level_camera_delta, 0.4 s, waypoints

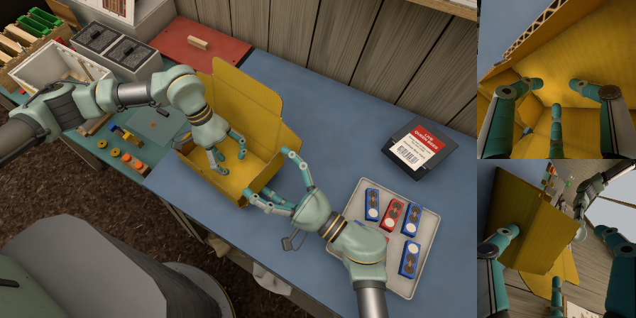R 33 598 264, -76 0 66, 0 -100 0, 128, tips 0 -73 147, 62 36 146, -62 36 147. L -62 694 361, 35 89 -30, -67 46 58, 49, tips 0 31 146, 28 -16 147, -29 -17 146. Base. Camera 1524, -5 88 47, 100 5 0

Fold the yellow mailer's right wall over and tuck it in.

R494500506500501500499t500500500i500500500m500500500 L500508499499500500510t500515503i501500499m500500500 B500500500
